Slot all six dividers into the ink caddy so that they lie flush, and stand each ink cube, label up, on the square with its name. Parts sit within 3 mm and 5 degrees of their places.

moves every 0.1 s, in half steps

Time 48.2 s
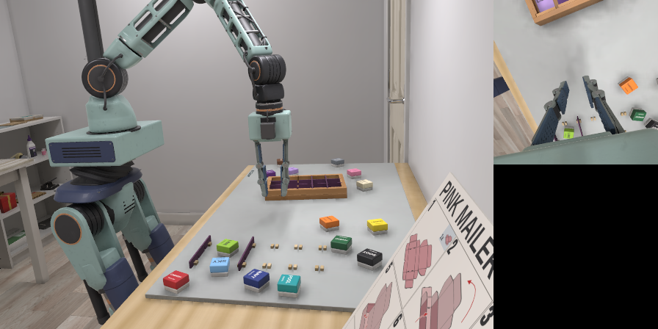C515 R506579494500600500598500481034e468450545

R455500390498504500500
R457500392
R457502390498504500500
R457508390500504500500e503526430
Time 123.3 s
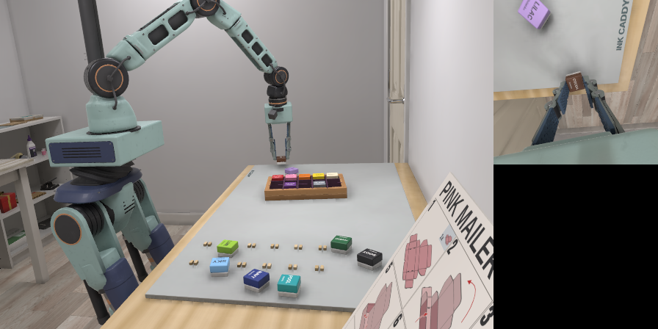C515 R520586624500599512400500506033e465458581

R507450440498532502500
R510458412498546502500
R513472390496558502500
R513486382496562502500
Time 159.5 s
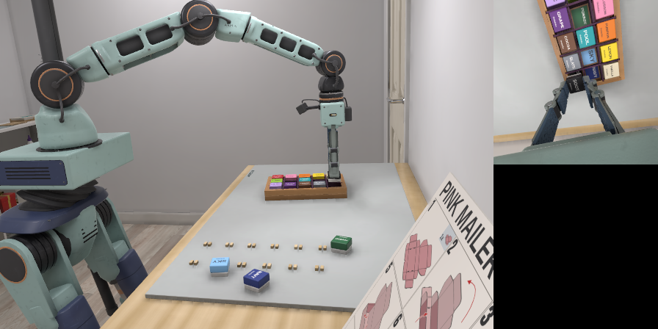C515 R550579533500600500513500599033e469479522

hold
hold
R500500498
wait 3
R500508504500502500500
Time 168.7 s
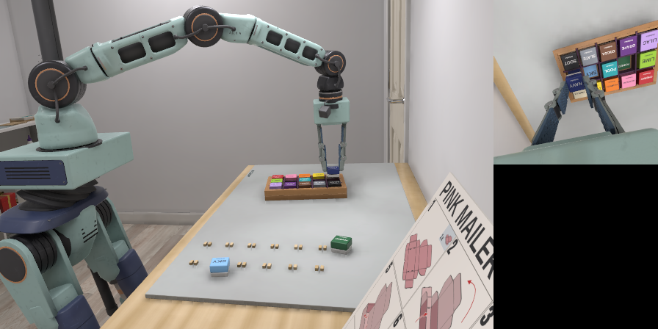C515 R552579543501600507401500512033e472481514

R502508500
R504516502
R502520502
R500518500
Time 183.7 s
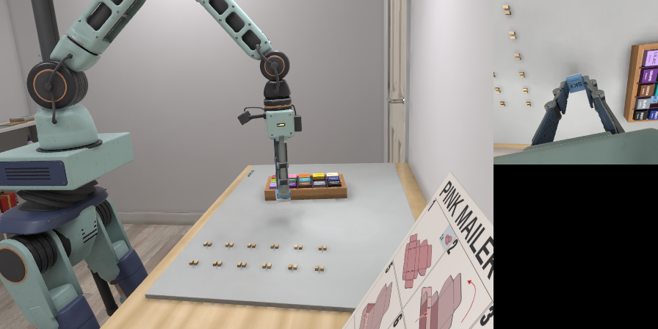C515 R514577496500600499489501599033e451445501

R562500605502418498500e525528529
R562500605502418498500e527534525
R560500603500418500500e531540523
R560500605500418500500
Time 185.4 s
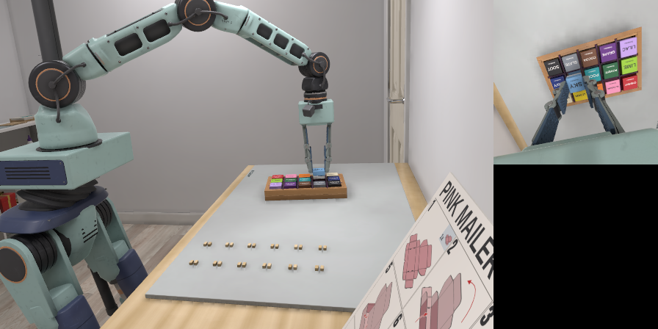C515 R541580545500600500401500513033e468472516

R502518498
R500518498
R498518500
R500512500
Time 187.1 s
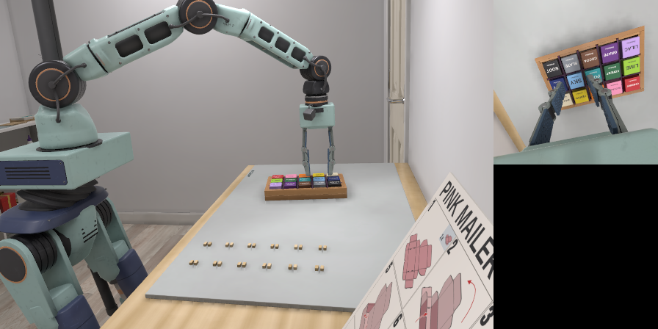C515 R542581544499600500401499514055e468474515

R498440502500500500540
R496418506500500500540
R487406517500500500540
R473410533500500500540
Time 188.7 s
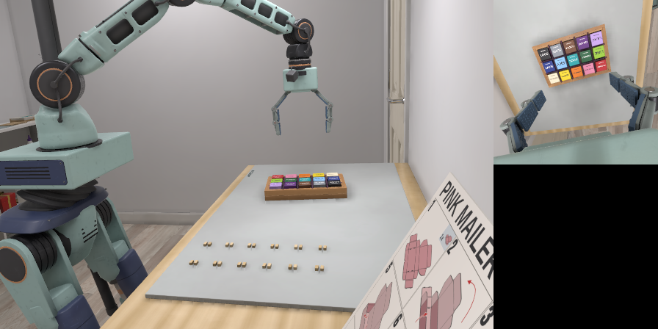C515 R533557555500600500401500514130e459457518

done
